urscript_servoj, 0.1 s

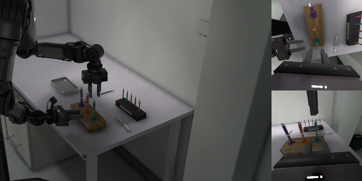R joints -14 16 -72 70 57 18 -153, 302 2 94, 92 33 -20, 34 -94 0, 30. L joints -2 2 -33 103 1 -100 130, 375 27 182, 0 0 -100, 99 14 0, 28. Torso joints 900. Base. Camera 204 -1387 998, 22 85 -48, 97 -22 6
servoj([-0.2374, 0.2711, -1.2576, 1.2236, 0.9993, 0.3063, -2.6695]) # right
rq_move(185) # right
servoj([-0.0403, 0.0309, -0.5828, 1.7932, 0.0246, -1.7447, 2.2731]) # left
rq_move(191) # left
set_torso([0.900])
set_base([0.000, 0.000, 0.0000])

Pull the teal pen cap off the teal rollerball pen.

servoj([-0.2328, 0.2664, -1.2558, 1.2179, 0.9955, 0.3046, -2.6683]) # right
servoj([-0.0413, 0.0318, -0.5825, 1.7884, 0.0261, -1.7388, 2.2742]) # left
set_base([0.000, 0.000, 0.0004])
